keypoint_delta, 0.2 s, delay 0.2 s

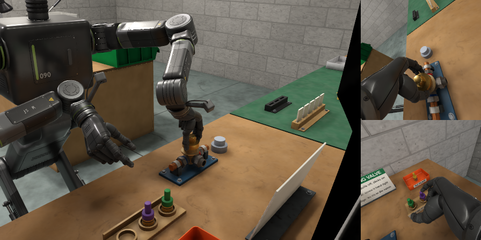R -118 402 688, 76 64 5, 6 0 -100, 45, tips 15 6 124, 15 88 126, 6 44 74, -10 41 66, -21 39 60. L 46 466 883, 0 100 0, -46 0 -89, 46, tips 15 -13 124, 24 -74 125, 6 -75 126, -10 -43 56, -22 -42 51. Base. Camera 563, 1 40 91, 100 -2 0

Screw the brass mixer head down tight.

R500500500500500504500500495t500500500i500499499m501500500r500500500l500500500 L500505500506501514492501488t502472494i498513497m500514496r500500500l501501500 B500500500
